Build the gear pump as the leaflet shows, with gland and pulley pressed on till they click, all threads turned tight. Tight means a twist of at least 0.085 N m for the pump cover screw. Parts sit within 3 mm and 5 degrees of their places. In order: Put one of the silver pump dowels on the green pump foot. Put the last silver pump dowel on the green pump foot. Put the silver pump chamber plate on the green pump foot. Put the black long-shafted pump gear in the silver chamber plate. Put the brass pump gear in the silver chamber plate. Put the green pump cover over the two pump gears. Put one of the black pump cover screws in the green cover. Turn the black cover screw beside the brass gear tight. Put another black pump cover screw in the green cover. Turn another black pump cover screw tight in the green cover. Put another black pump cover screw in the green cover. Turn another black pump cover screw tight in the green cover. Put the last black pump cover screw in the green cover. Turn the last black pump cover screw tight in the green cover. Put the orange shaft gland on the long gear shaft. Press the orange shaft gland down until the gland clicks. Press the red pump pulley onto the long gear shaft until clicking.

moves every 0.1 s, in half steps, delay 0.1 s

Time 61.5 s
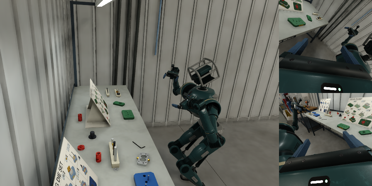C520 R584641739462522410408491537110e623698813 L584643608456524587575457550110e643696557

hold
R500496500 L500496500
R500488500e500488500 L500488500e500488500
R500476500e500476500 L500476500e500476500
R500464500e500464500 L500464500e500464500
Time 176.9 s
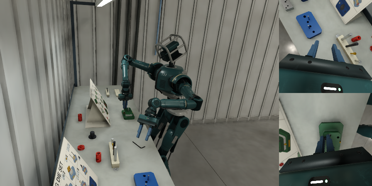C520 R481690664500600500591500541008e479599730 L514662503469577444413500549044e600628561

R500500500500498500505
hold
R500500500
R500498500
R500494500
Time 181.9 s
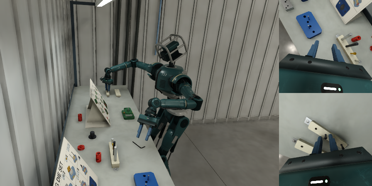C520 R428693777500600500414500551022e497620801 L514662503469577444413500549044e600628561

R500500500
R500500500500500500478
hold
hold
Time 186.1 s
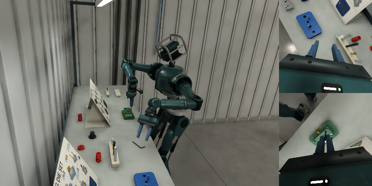C520 R495678649500600500471500404009e479607720 L514662503469577444413500549044e600628561

R499500501500500500500
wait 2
R501508501
R503518503
R503522503
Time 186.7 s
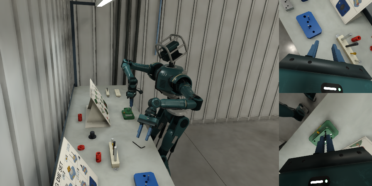C520 R495678649500600500471500404009e479607720 L514662503469577444413500549044e600628561

R501520501
R500522500
R500528500
R499532499
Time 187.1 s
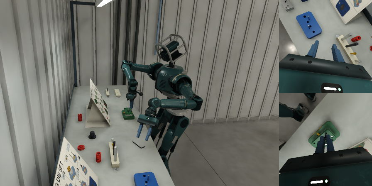C520 R495683649500600500471500404009e478610720 L514662503469577444413500549044e600628561

R499530499
R500524500
R500516500
R500508500
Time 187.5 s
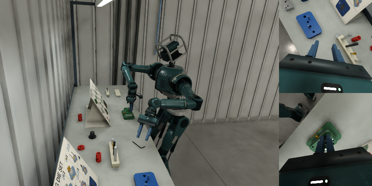C520 R495689649500600500471500404009e478613719 L514662503469577444413500549044e600628561

hold
hold
R500504500500500500510
R500504500500500500504
hold
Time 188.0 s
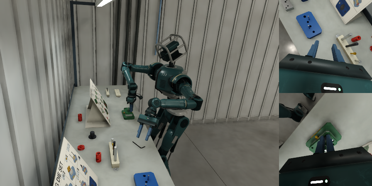C520 R495690649500600500471500404014e478613719 L514662503469577444413500549044e600628561

hold
R500494500
R500484500
R499482501500478500500
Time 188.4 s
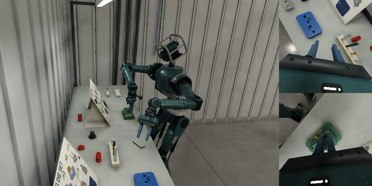C520 R495689649500600500471500404013e478613719 L514662503469577444413500549044e600628561

R500488500500438500500
R500496500500408500500
R500500500500400500500e500502500
R500502500499398501500
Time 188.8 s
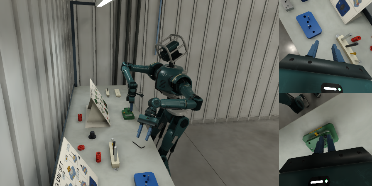C520 R495687649500600500518500402013e478613720 L514662503469577444413500549044e600628561

R500500500499396501500
R500500500500396500500
R500500500500398500500
R500500500499398501500
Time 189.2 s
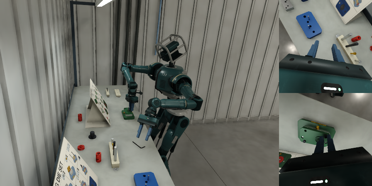C520 R495687649500600500580500439013e478615720 L514662503469577444413500549044e600628561

R500500500499396501500
R500500500501418501500
R500500500501460501500
R501500499500490500500
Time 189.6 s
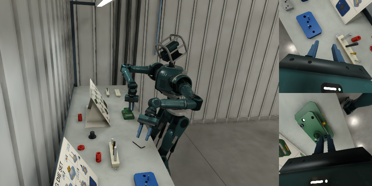C520 R495687649500600500600500498013e477617720 L514662503469577444413500549044e600628561

hold
R500500500500500500487
hold
hold
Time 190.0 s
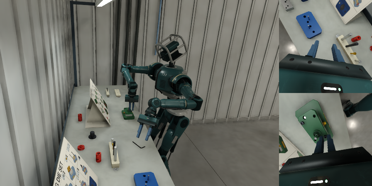C520 R495687649500600500600500500005e477617720 L514662503469577444413500549044e600628561

hold
R500504500
R500512500
R500516500500524500500
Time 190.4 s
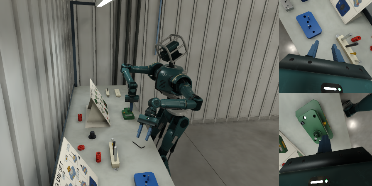C520 R495688649500600500600500500000e477617720 L514662503469577444413500549044e600628561

R500510500500568500500e501494499
R500510500501600499500
R500510500501612499500
R500510500501614499500
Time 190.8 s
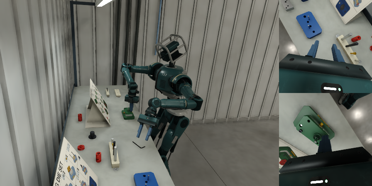C520 R495688649500600500587500451000e478616720 L514662503469577444413500549044e600628561

R500510500499614499500
R500510500499614499500
R500510500501616499500e503488497
R500510500501614499500
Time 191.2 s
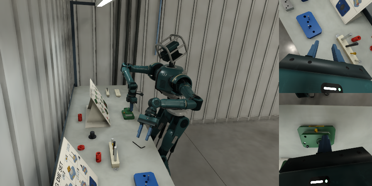C520 R495688649500600500524500403000e478614719 L514661503469577444413500549044e600628561

R500510500501614499500
R500510500500614500500
R499510501501616499500
R499510501501616499500
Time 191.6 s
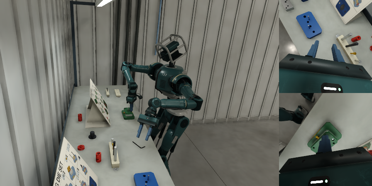C520 R495688649499600500446500416000e479612719 L514661503469577444413500549044e600628561

R499510501501616499500
R499510501500614500500e504486496
R499510501500614500500e505484494
R500510503501614499500e505486494
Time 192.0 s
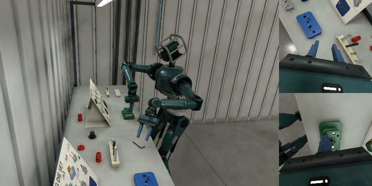C520 R495688649500600500404500472000e479610718 L514661503469577444413500549044e600628561

R500510503501614499500
R500510503501614499500
R500510503501616499500
R500510503501616499500
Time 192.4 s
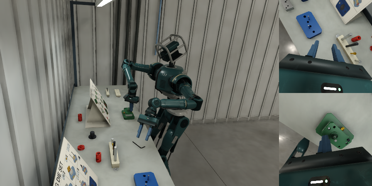C520 R495688649500600499419500559000e480606717 L514662503469577444413500549044e600628561

R500510503503614500500
R500510503503614500500
R500510503501614499500e511480488
R500510503501614499500
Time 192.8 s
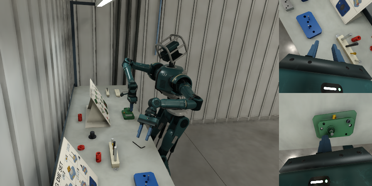C520 R495688649500600499488501599000e482602716 L514661503469577444413500549044e600628561

R500510503501614499500
R500510503501616499500
R500510503501616499500
R500510503501590499500
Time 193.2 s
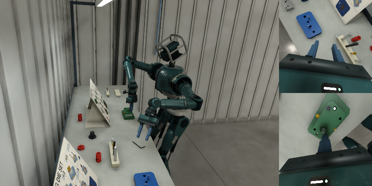C520 R495688649500600499564501577000e485597714 L514661503469577444413500549044e600628561

R500510503501546499500
hold
R500510503503502500500
hold
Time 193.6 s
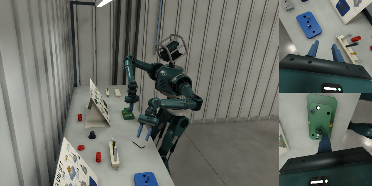C520 R495688648500600499584501554000e485596713 L514662503469577444413500549044e600628561

hold
R500502503
R500496503500492500500
R499496501500456500500
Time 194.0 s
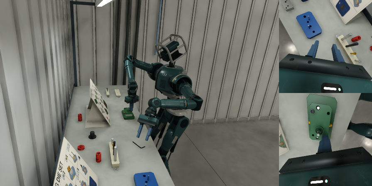C520 R495688649500600500584500555000e485596714 L514662503469577444413500549044e600628561

R500496500500414500500
R500500500500392500500
R500500500500388500500
R500500500500386500500
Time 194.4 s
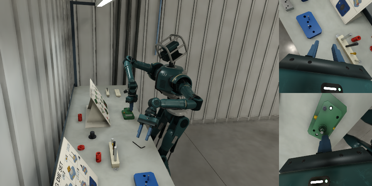C520 R495688649500600500538500593000e483600716 L514662503469577444413500549044e600628561

R501500499499386501500
R499500499497386500500
R500500500500388500500e493516505
R500500500500388500500
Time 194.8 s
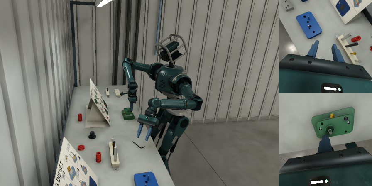C520 R495688649500600500458500591000e481605717 L514662503469577444413500549044e600628561

R501502499499386501500
R500502500499386501500
R500500500500388500500
R500500500500388500500
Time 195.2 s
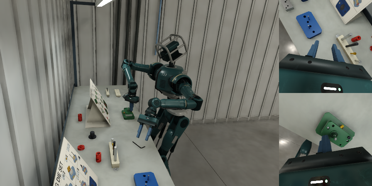C520 R495688649500600500405500532000e479608718 L514662503469577444413500549044e600628561

R500500500500386500500e497510503
R500500500499386501500
R500500500499386501500
R500500500500388500500
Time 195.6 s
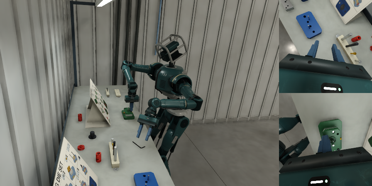C520 R495688649500600500412500453000e479611719 L514662503469577444413500549044e600628561

R500500500500388500500
R500500500500388500500
R500500500500388500500e499504501
R500500500500388500500
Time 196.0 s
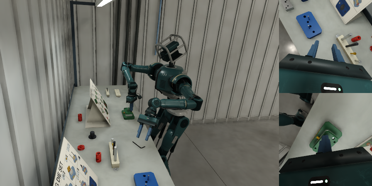C520 R495688649500600500474500404000e478614720 L514662503469577444413500549044e600628561

R500500500499386501500
R500502500499386501500
R500500500500388500500
R500500500500388500500
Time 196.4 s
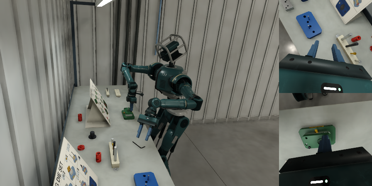C520 R495688649500600500552500415000e477616720 L514662503469577444413500549044e600628561

R500500500499386501500
R501500499499386501500
R501500499500394500500
R500508500500432500500
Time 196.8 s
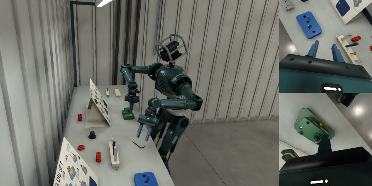C520 R495688649500600500598500479000e477618720 L514662503469577444413500549044e600628561

R500514500500482500500e501500496
R500512500500542500500
R500510500501588501500
R500510500501610499500
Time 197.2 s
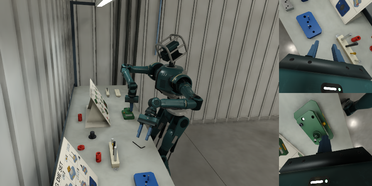C520 R495688649500600499598500479000e477617720 L514661503469577444413500549044e600628561

R499510501501614499500
R499510501501616499500
R499510501501616499500e501494499
R499510501501616499500e503488497
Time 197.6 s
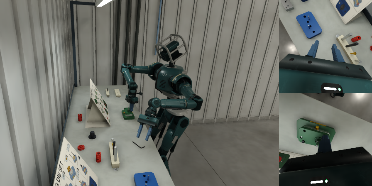C520 R495689649500600500553500415000e478616720 L514662503469577444413500549044e600628561

R499510501501616499500e501494499
R499510501501616499500e501494499
R500510503501616499500e501494499
R500510503501614499500
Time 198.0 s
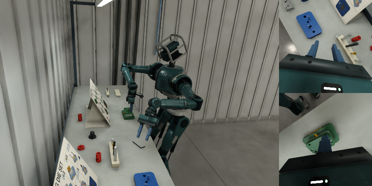C520 R495689649500600500474500403000e478614719 L514661503469577444413500549044e600628561

R500510503501616499500
R500510503501616499500
R500510503501616499500
R501510501501616499500
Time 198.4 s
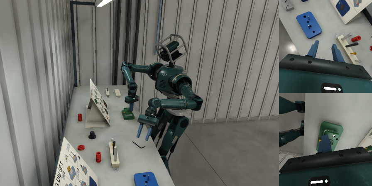C520 R495689649500600499412500452000e478612719 L514662503469577444413500549044e600628561

R501510501501616499500
R501510501501614499500e505488491
R501510501501616499500e505484494
R501510501501616499500e505486494
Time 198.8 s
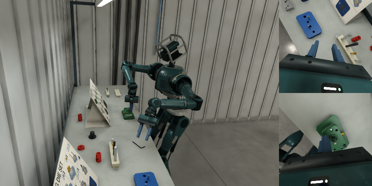C520 R495689649500600499405500531000e479609718 L514661503469577444413500549044e600628561

R501510501501616499500e505488494
R501510501501614499500e507488490
R501510501501614499500
R501510501501616499500
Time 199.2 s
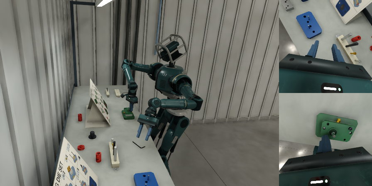C520 R495689649500600500458500591000e480606717 L514661503469577444413500549044e600628561

R501510501501616499500
R501510501501616499500
R499510501501614499500
R499510501501616499500
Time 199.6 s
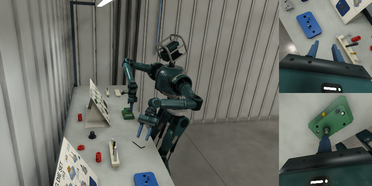C520 R495689649500600499537501593000e482603716 L514661503469577444413500549044e600628561

R499510501501608499500e512478489
R499510501501570499500e509486490
hold
R499510501500508500500
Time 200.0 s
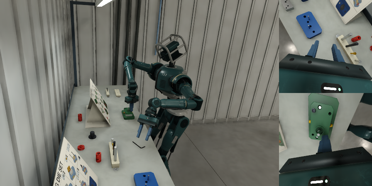C520 R495689649500600500583500555000e484599715 L514662503469577444413500549044e600628561

hold
hold
R499502501
R499496501503494500500
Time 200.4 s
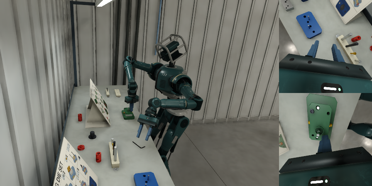C520 R495689649500600499584500554000e484599715 L514662503469577444413500549044e600628561

R499496501500456500500
R500496500500414500500
R500500500499392501500
R501500499499388501500
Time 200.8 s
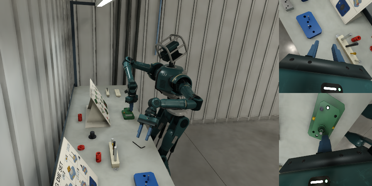C520 R495688649500600500547500588000e482602716 L514661503469577444413500549044e600628561

R500500500500386500500
R500500500500386500500
R500500500499386501500
R500500500499386501500
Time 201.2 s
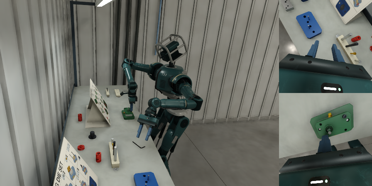C520 R495688649500600500468500595000e480606718 L514662503469577444413500549044e600628561

R500500500500388500500
R500502500500388500500
R500500500500388500500
R500500500499386501500e497508503
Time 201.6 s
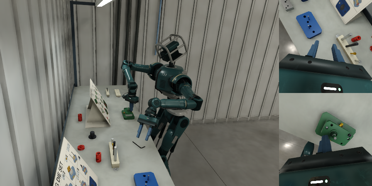C520 R495688649500600500409500542000e479610719 L514662503469577444413500549044e600628561

R499500499499386501500
R501500499500386500500
R501500499500388500500
R500500500500388500500
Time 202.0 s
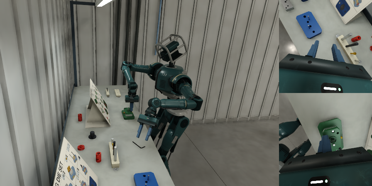C520 R495688649500600500407500462000e478612719 L514662503469577444413500549044e600628561

R500500500500388500500
R500500500500386500500
R499502501499386501500e499506501
R500500500499386501500
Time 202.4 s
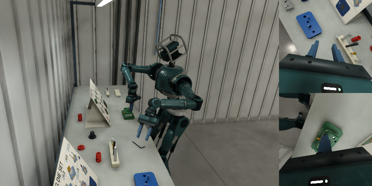C520 R495688649500600500464500407000e478615720 L514662503469577444413500549044e600628561

R500500500500388500500
R500500500500388500500
R500500500500386500500
R500500500500386500500
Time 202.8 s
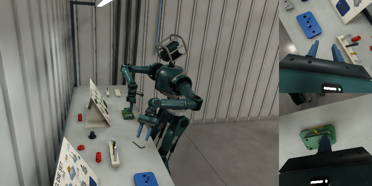C520 R495688649500600500543500410000e477616720 L514662503469577444413500549044e600628561

R501500499500388500500
R500500500499388501500e500500500
R500500500499386501500
R500502500500394500500
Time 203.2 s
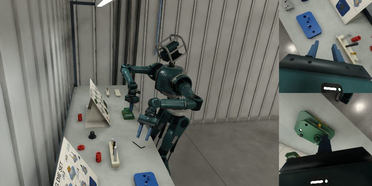C520 R495688649500600500595500470000e477617720 L514662503469577444413500549044e600628561

R500508500500432500500
R500514500500482500500
R500512500500540500500
R500510500500586500500
